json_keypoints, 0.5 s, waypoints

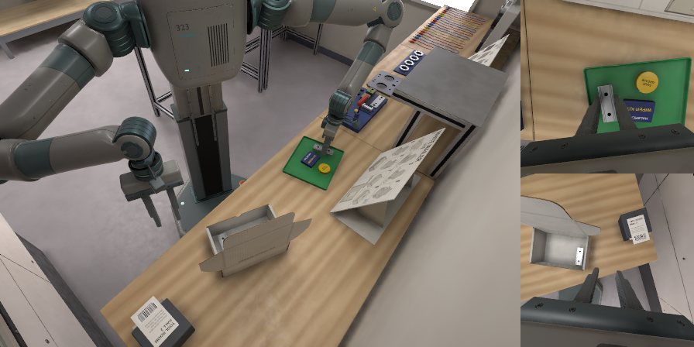R 516 -247 271, 17 0 -98, 1 -100 0, 40. L 290 448 29, 0 0 -100, 65 -76 0, 32. Base. Camera 943 -199 954, -54 28 -79, 40 91 4
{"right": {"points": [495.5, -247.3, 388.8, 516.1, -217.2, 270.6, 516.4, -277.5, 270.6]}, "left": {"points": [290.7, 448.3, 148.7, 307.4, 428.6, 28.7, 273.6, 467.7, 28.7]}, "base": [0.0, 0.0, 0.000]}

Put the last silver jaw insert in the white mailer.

{"right": {"points": [495.0, -247.8, 389.0, 515.6, -217.6, 270.8, 515.9, -277.9, 270.9]}, "left": {"points": [341.0, 356.7, 221.2, 346.1, 347.8, 101.3, 335.6, 364.9, 101.2]}, "base": [0.0, -0.2, 0.000]}
